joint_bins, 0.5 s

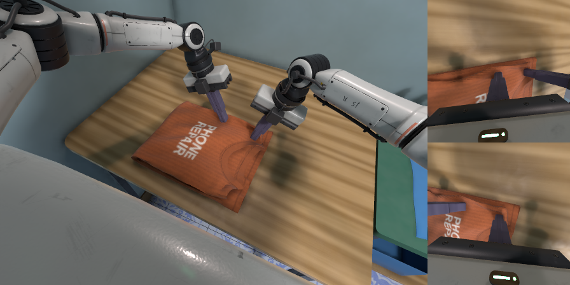R joints 76 2 -87 57 -94 71 -126, 540 68 820, 1 27 -96, -2 -96 -27, 0. L joints 86 37 -107 68 118 -62 22, 558 184 830, -2 -40 -91, 3 -91 40, 0. Torso joints 357. Base. Head 24 54. Camera 135 30 1316, 53 24 -81, 41 -91 0

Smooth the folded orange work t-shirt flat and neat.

128 128 128 128 128 128 128 0 126 128 129 126 128 128 126 0 128 128 128 128 128 128
